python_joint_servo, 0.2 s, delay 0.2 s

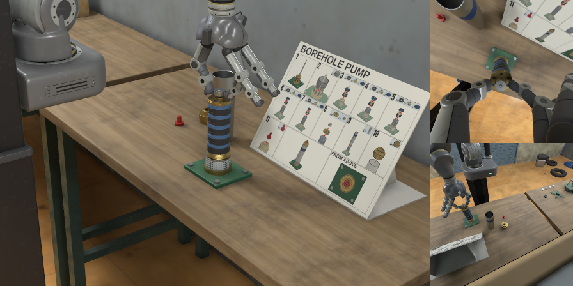R joints -17 17 -50 133 10 44 11, 392 -182 220, 0 0 -100, 32 -95 0, 33, tips 0 -32 176, 30 124 157, 0 25 178, -30 120 162. Torso joints 794. Base. Camera -523 -1358 806, 55 71 -44, 80 -60 2
arm.servo_j([-0.305, 0.297, -0.874, 2.314, 0.169, 0.772, 0.198])
arm.gripper.move(0.033)
arm.move_thumb(0.000, -0.032, 0.176)
arm.move_index(0.030, 0.124, 0.157)
arm.move_middle(0.000, 0.025, 0.178)
arm.move_ring(-0.030, 0.120, 0.162)
torso.move(0.794)
base.move(0.000, 0.000, 0.000)

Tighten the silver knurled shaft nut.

arm.servo_j([-0.173, 0.257, -0.724, 2.312, 0.083, 0.755, -0.309])
arm.gripper.move(0.027)
arm.move_thumb(0.000, -0.030, 0.176)
arm.move_index(0.030, 0.124, 0.156)
arm.move_ring(-0.030, 0.124, 0.157)
